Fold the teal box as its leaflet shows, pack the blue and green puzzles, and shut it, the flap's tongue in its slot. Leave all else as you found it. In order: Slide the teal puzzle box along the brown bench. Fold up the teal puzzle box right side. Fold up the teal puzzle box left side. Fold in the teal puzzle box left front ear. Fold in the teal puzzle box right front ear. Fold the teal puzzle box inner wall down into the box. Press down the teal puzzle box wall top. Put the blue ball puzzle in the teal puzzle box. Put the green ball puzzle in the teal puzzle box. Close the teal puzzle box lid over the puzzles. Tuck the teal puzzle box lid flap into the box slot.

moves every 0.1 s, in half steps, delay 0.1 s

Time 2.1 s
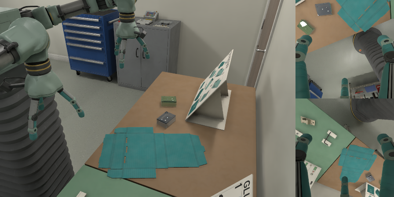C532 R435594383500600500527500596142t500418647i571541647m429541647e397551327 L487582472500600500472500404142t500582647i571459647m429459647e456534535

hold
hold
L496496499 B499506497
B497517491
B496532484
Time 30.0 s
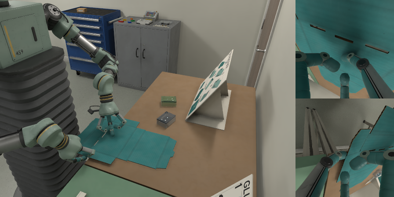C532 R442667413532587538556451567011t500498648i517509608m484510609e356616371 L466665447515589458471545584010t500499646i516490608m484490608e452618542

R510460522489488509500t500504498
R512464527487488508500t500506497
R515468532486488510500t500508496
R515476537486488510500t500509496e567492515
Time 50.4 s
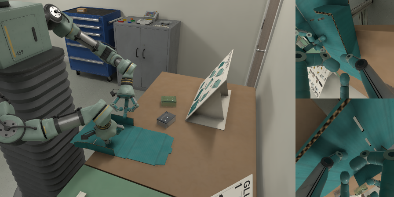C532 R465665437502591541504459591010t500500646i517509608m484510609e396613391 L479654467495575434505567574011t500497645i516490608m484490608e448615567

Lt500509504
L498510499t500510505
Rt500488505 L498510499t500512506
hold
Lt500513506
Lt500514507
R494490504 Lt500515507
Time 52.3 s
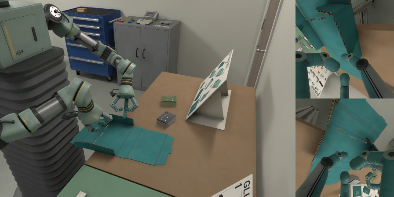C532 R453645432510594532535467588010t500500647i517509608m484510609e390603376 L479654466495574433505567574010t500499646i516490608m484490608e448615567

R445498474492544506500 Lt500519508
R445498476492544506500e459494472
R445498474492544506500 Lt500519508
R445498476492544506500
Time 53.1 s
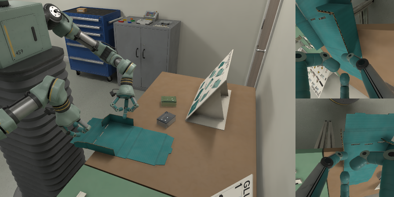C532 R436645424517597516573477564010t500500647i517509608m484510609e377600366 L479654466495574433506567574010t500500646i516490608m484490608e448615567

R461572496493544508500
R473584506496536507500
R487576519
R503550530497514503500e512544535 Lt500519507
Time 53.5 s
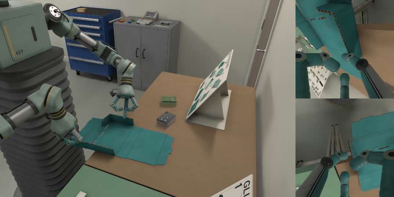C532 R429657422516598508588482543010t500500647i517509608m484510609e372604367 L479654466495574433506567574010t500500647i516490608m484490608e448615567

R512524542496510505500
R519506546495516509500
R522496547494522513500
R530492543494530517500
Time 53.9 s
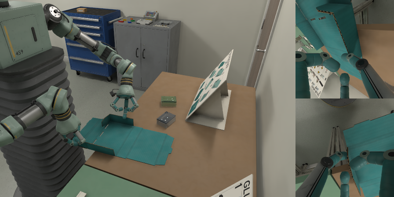C532 R430662428513599506591485538010t500500647i517509608m484510609e376609372 L479654466495574433505567574010t500499647i516490608m484490608e448615567

R536494539494534519500t500501500
R540494532496536520500 Lt500520507
R544496525497536516500
R546498515499536510500t500501499
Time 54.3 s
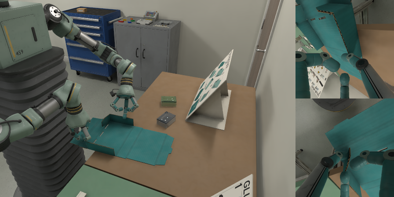C532 R436661435503600500598497519010t500499647i517509608m484510609e390607379 L479654466495574433505567574010t500500646i516490608m484490608e448615567

R549498505501536504500
R548500495499538502500t500501499
R547500486500540500500e516498516
R542500476500540500500
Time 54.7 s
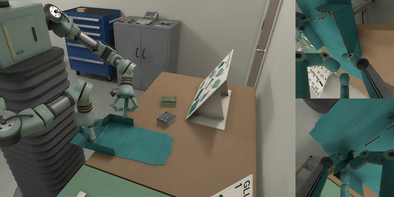C532 R444661435499600500600501498009t500500646i517509608m484510609e397605383 L479654466495574433505567574010t500500646i516490608m484490608e448615567

R536502468501540498500
R525502468501534498500 Lt500520508
hold
R506500489500510500500
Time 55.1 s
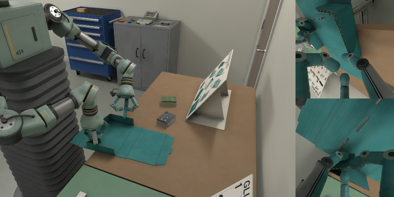C532 R450661431500600500597500477010t500500646i517509608m484510609e398604384 L479654466495574433505567574010t500500646i516490608m484490608e448615567

hold
R501498498
hold
Rt500500501
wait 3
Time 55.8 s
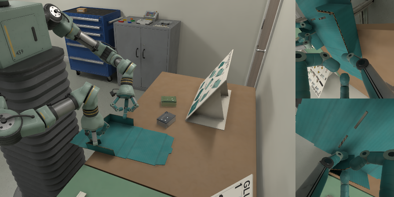C532 R450661430500600500597501474009t500500647i517509608m484510609e398604384 L479654466495574433505567574010t500500647i516490608m484490608e448615567

hold
hold
Rt500500499
hold
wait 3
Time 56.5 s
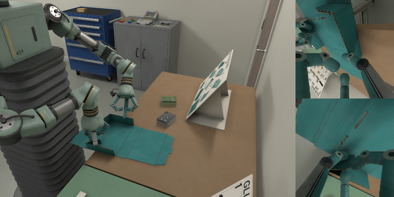C532 R450661430500600500597501474009t500500646i517509608m484510609e398604384 L479654466495574433505567574010t500500647i516490608m484490608e448615567

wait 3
R501500498
hold
Rt500501500
hold
hold
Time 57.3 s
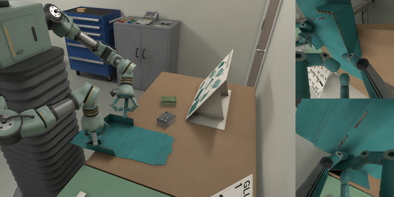C532 R450662430500600500597501474009t500500646i517509608m484510609e398604384 L479654466495574433505567574010t500500647i516490608m484490608e448615567

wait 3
Rm499500499
hold
Rt500500501
R497498501500498500500
R489498513500486500500m500500501
R477496526500470500500t500499500
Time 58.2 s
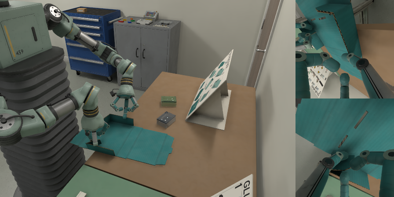C532 R450662430500600500597500475010t500500647i517509608m483510608e398604384 L479654466495574433505567574010t500500647i516490608m484490608e448615567

R464496534500458500500
R452496531500454500500t500499499
R445496520500454500500t500500499
R443496507501454498500e470512482
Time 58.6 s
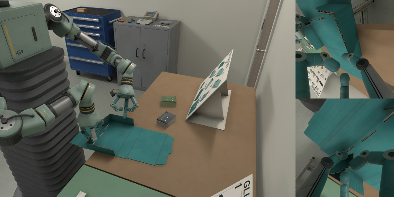C532 R445661435500600500600500497010t500499647i517509608m483510609e397604384 L479654466495574433505567574010t500500647i516490608m484490608e448615567

R453498489502454494500e457518476
R464498476504456489500
R476498465507458485500 Lt500519508
R481498462508458482500
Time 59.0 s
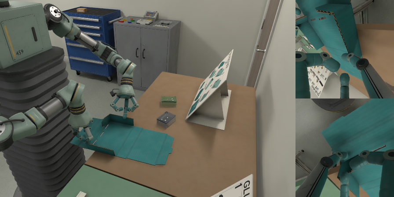C532 R437661433504600501597496522010t500500646i517509608m483510609e391607380 L479654466495574433505567574010t500500647i516490608m484490608e448615567

R481500460508458482500
R481500462509456480500
R483498463508456482500
R487498462508456482500
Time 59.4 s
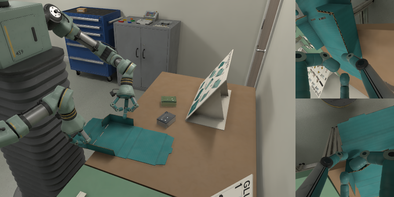C532 R435661427513599508588485544010t500500646i517509608m483510609e379609374 L479654466495574433506567574010t500500647i516490608m484490608e448615567

R498498461510458482500
R508496463510458482500
R527494463512458483500
R540494467514456483500
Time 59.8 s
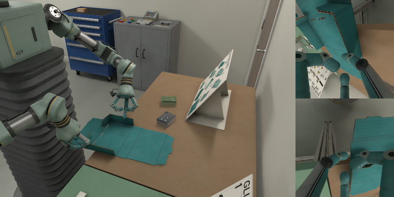C532 R434661422519597516575475561010t500500646i517509608m483510609e369609369 L479654466495574433506567574010t500500647i516490608m484490608e448615567

R553492479515458486500e505500504
R556490497513460487500
R546486515506470494500
R530486523497478501500
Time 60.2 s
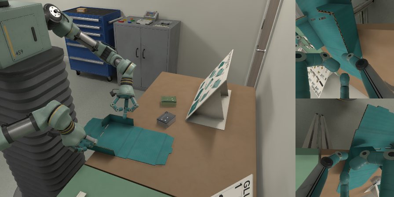C532 R442660418521593529557464574010t500500646i517509608m483510609e368609368 L479654466495574433506567574010t500500647i516490608m484490608e448615567

R520488530490486505500
R513492530487488508500
R509496524487492506500t500501500 Lt500520507
R505496512492496504500
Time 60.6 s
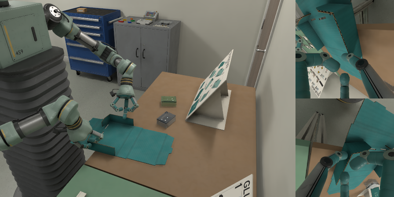C532 R446658422517595528549467581011t500499647i517509608m483510609e376608371 L479654466495574433506567574010t500500647i516490608m484490608e448615567

R501498509t500503499
Rt500504498
Rt500505498
R501500504t500506498 Lt500519507
R497502497507504498500t500506497
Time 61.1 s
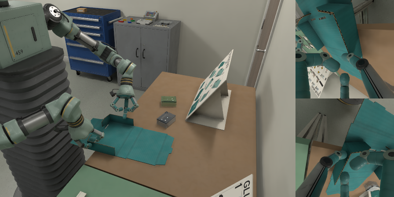C532 R446658423514596525548471583012t500497648i517509608m483510609e378607372 L479654466495574433506567574010t500500647i516490608m484490608e448615567

R494502487511506493500t500507497
R492504480513510492500
R486506479513512492500
R465504484508522494500
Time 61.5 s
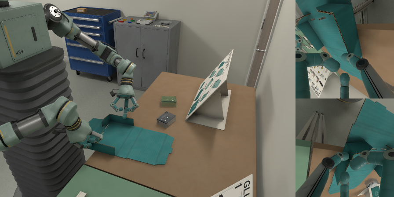C532 R446658422517594529549466580011t500502646i517509608m483510609e374608370 L479654466495574433506567574010t500500647i516490608m484490608e448615567

R442500498505532497500t500498501
R425496511501540498500t500496501 Lt500520507
R422494527500544500500
R433496558500540500500e464530514
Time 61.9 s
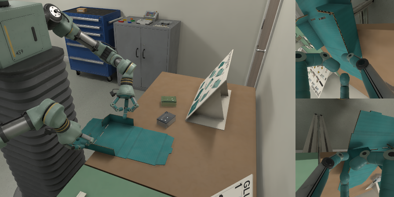C532 R438659420524593529560462571011t500502646i517509608m483510609e364609367 L479654466495574433506567574010t500500646i516490608m484490608e448615567

R451498587500534500500
R469500614503524499500
R484500625503518497500
R491500630503514497500 Lt500519508
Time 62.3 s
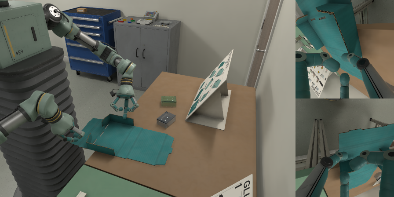C532 R429659432530593523573462557010t500500646i517509608m483510609e361615371 L479654466496574433506567574010t500500646i516490608m484490608e448615567

R493502632501512496500
R493502632501512496500
R495502631501512496500
R495500631503512497500e545558620
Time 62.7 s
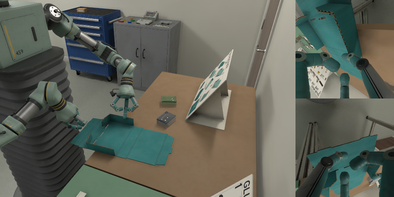C532 R428659453533592522576460551010t500500646i517509608m483510609e370625385 L479654466495574433506567574010t500500647i516490608m484490608e448615567

R495500625503512499500e537552619
R494498590
R497498549
hold
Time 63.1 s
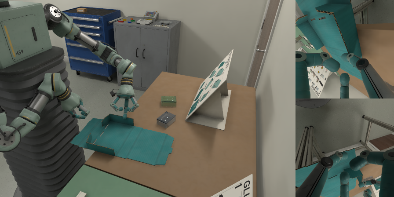C532 R427660473536591521579458545010t500500646i517509608m483510609e376633404 L479654466495574433506567574010t500500646i516490608m484490608e448615567

hold
R499498497
hold
hold
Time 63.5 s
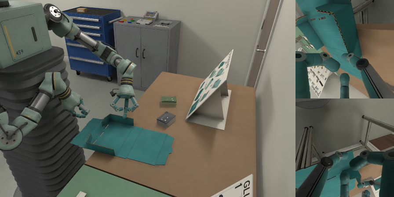C532 R427660475536591521579458545010t500500646i517509608m483510609e377634406 L479654466495574433506567574010t500500647i516490608m484490608e448615567

R499520496
R498544493
R497564491500498500500
R499566489
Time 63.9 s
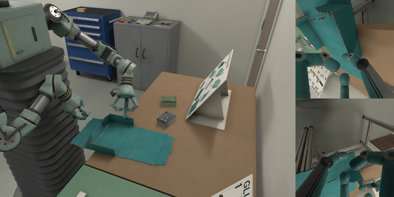C532 R427664475536591521579459545010t500500646i517509608m483510609e375634405 L479654466495574433506567574010t500500647i516490608m484490608e448615567

R510548489501498498500
R521526488
R530508487
R533498488
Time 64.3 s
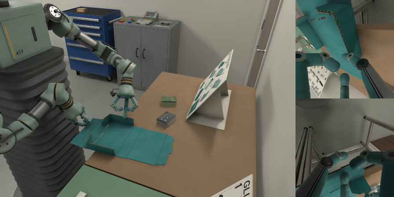C532 R429672473536591521578458546010t500500646i517509608m483510609e371635403 L479654466495574433506567574010t500500647i516490608m484490608e448615567

R529490488 Lt500519508
R521478492500498500500
R512468495500494500500
R506460500501488498500 Lt500519507
